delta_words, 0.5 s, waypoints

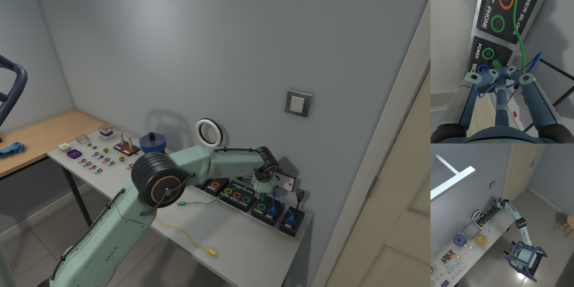R 191 684 699, 17 90 40, 62 -41 66, 0, tips 0 -8 146, 6 1 148, -6 2 148. Base. Camera 818, 0 54 84, 100 1 0

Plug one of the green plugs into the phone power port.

R left 4 down 2 near 1 tipaway 1 cw 5 tipright 2 open 9t500512493i480491487m519490487 B500500500
